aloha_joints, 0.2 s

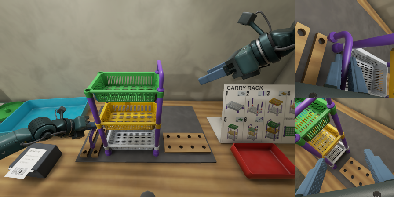R joints 75 61 -43 115 -85 77 4, 470 -187 1180, 47 56 -69, 77 -64 0, 66. L joints 33 66 -50 110 -115 34 51, 513 241 903, 62 -46 -64, 0 -81 59, 12. Torso joints 408. Base. Head 0 36. Camera 117 0 1351, 81 0 -59, 0 -100 0
[0.582, 1.149, -0.872, 1.925, -2.009, 0.592, 0.896, 0.11, 1.306, 1.059, -0.748, 2.014, -1.478, 1.344, 0.064, 0.60, 0.408, 0.000, 0.000, 0.000, 0.000, 0.631]

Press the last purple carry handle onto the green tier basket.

[0.653, 1.189, -0.822, 1.994, -1.941, 0.697, 0.922, 0.00, 1.305, 1.059, -0.748, 2.014, -1.478, 1.344, 0.064, 0.60, 0.408, 0.000, 0.000, 0.000, 0.001, 0.631]
